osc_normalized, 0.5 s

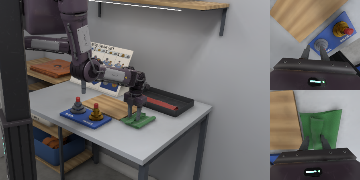R 438 -59 24, -1 2 -100, 41 -91 -3, 40. L 250 151 123, 0 0 -100, -39 -92 0, 34. Base. Camera -245 -1200 674, 48 80 -36, 87 -50 5

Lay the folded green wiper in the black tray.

[0.032, 0.002, 0.182, 0.000, 0.003, 0.209, 0.26, 0.000, 0.000, 0.000, 0.000, 0.000, 0.000, 0.38, 0.000, 0.000, 0.000]
